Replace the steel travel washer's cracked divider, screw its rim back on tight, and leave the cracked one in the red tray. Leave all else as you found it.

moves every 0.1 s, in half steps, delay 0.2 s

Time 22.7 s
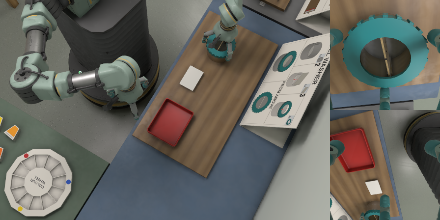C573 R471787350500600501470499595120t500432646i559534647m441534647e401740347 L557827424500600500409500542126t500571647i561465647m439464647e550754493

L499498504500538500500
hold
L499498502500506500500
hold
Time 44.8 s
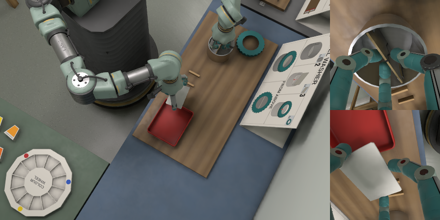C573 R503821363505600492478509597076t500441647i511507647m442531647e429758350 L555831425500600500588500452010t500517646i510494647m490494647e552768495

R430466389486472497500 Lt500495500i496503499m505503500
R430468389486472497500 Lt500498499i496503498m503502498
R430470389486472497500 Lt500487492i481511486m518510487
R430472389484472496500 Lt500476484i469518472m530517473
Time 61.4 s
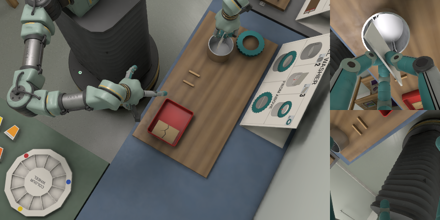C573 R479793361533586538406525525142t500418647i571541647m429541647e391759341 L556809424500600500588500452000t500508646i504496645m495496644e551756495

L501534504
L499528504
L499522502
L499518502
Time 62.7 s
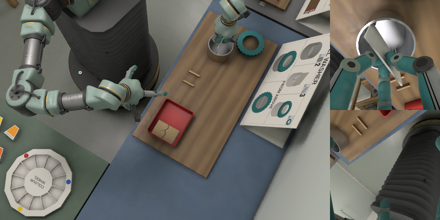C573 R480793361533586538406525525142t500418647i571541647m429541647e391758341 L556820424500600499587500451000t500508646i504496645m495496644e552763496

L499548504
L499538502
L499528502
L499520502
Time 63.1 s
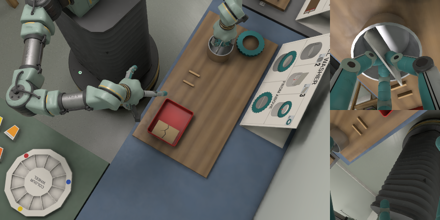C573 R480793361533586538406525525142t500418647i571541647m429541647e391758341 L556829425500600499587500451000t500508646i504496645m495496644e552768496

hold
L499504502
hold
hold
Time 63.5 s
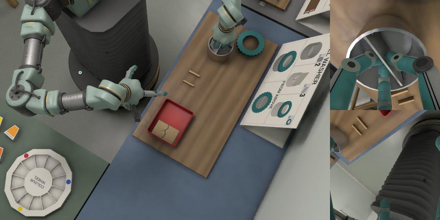C573 R479793361533586538406525525142t500418647i571541647m429541647e391758341 L556832425500600499587500451000t500508646i504496645m495496644e552770496

L497502503t500484491i481512486m518511487
L496498505t500501500i499500500m501500500
L494482504t500501500i501499500m499499500
L497462503502500501500t500502500i502499500m498499500
L499440502t500501499i502499499
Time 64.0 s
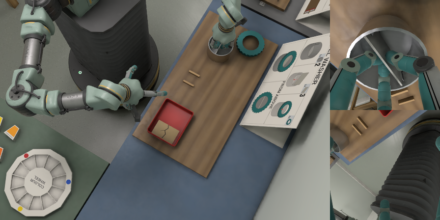C573 R480793361533586538406525525142t500418647i571541647m429541647e391758341 L556831425500600499587500451003t500511647i506494646m493494645e552769496

L499428502t500501499
L499444502
L497466501
hold
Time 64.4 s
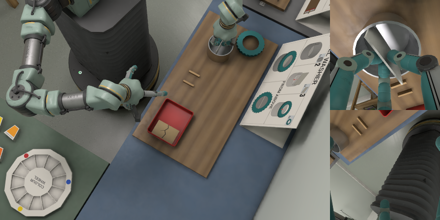C573 R479793361533586538406525525142t500418647i571541647m429541647e391758341 L556822425500600500587500451006t500512646i508493646m492494645e552764496

Li503499500m498500500
Lt500501501i503499501m497499501
Li503500501m497499501
Lt500501501i502500501
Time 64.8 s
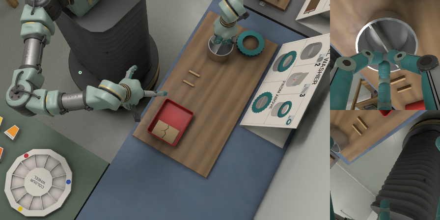C573 R480793361533586538406525525142t500418647i571541647m429541647e391758341 L556821425500600500587500451008t500513646i510493646m491494645e552763495

L507496505500486500500t500509500i509496500m491495501
L521494508500458500500t500517500i516491500m484491501
L538492512500422500500t500524500i522488500m478488501
L556490516501388498500t500526500i524487500m476487500
L566488518501364498500t500527500i524486500m476486500
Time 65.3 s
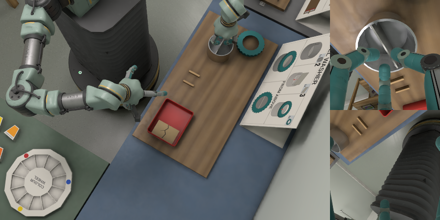C573 R480793361533586538406525525142t500418647i571541647m429541647e391758341 L558821425500600500594500466041t500529647i524486646m476486647e552763496

L573490520500350500500t500526500i524486500m476486500
L576490519500344500500t500523500i524486500m476486500
L575494521500342500500t500518499i519489499m481489499
L575496521500342500500t500512499i511494499
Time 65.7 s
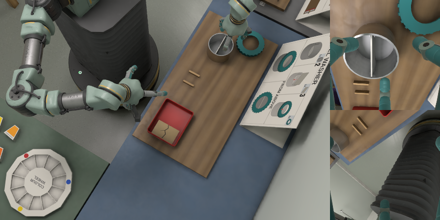C573 R480793361533586538406525525142t500418647i571541647m429541647e391758341 L567819427500600500595500530100t500559647i550471647m450471648e552765497

L575498521501342498500
L573500520501348498500t500503500
L568502518501356498500
L558504517500376500500
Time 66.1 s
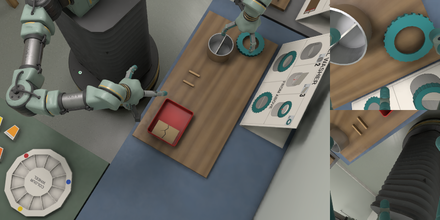C573 R480793361533586538406525525142t500418647i571541647m429541647e391758341 L581819431500600500530500595133t500575646i564463646m435462647e552767495

L546502513500400500500
L531500509500430500500
L515500505
hold
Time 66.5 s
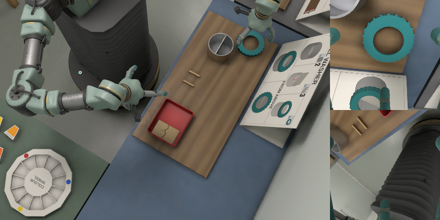C573 R480793361533586538406525525142t500418647i571541647m429541647e391758341 L589820433499600500475500597133t500575646i564463646m435462647e551768492

L501498504
hold
hold
hold
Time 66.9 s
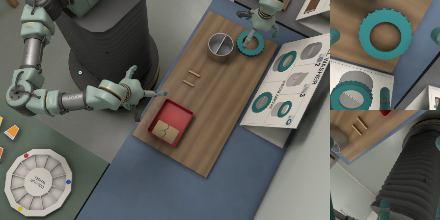C573 R480793361533586538406525525142t500418647i571541647m429541647e391758341 L591820433500600500464500593133t500575646i564463646m435462647e551769491

L497518501
L497540501
L497568501501498498500
L499582502
L499586502
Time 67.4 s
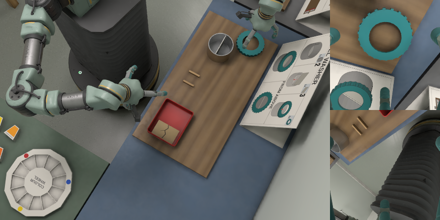C573 R480793361533586538406525525142t500418647i571541647m429541647e391758341 L590824433500600500464499593133t500575646i564463646m435462647e551772491

L499580502
L497566501498500499500
L497550503
L497532503
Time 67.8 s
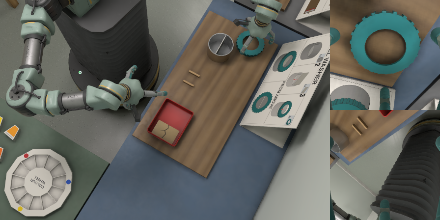C573 R480793361533586538406525525142t500418647i571541647m429541647e391758341 L591838433500600501463499593133t500575646i564463646m435462647e551780491

hold
hold
hold
hold
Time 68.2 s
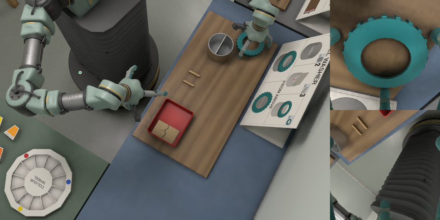C573 R480793361533586538406525525142t500418647i571541647m429541647e391758341 L591842433500600500463500593133t500575646i564463646m435462647e551782492

L499496502t500494500i496502500m504502500
Lt500486500i489506500m510506500
Li489506500m510506500
Lt500492500i489506500m510506500
Lt500502501i493504501m506504501
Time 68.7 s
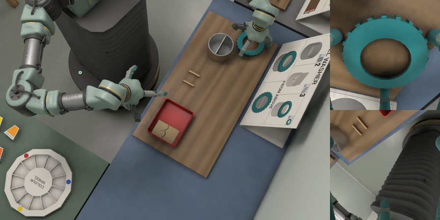C573 R480793361533586538406525525142t500418647i571541647m429541647e391758341 L591842433500600500463500593117t500566647i557467646m442466647e551782492

L497492501t500487502i475515500m524514500
L497474501t500471499i459524493m541523494
L497450503t500464497i454526489m546524490
L499410504i455525489
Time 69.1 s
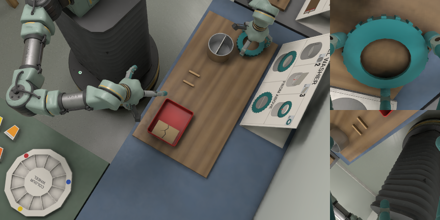C573 R480793361533586538406525525142t500418647i571541647m429541647e391758341 L591842433500600500463500593109t500565648i553470647m446471647e551782491

L493380502499498502500i455526489e501436492
L472370496499492502500e501436496
L441382487499484502500
L402418477500472500500
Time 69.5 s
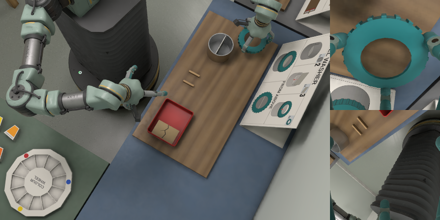C573 R480793361533586538406525525142t500418647i571541647m429541647e391758341 L590826432500600500462500592107t500564647i553470647m447471647e552773492

L372454470500462500500
L359482468500458500500
L364494470500460500500i456527489
L386498475502466501500
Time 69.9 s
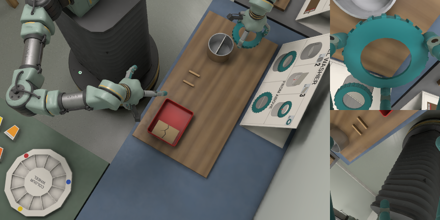C573 R480793361533586538406525525142t500418647i571541647m429541647e391758341 L576817429500600500449500586107t500564647i553470647m447471647e552771494

L413496481501474503500e492534476
L447498489e493528478
L472498496499492502500e495526485
L489498500e497510490
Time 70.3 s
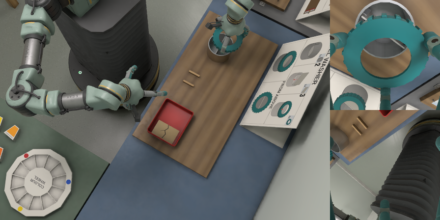C573 R479793361533586538406525525142t500418647i571541647m429541647e391758341 L559816424501600500435500576107t500564647i553470647m447470647e551775492

hold
Li456528489m544524490
hold
L494512504495502496500e498528499
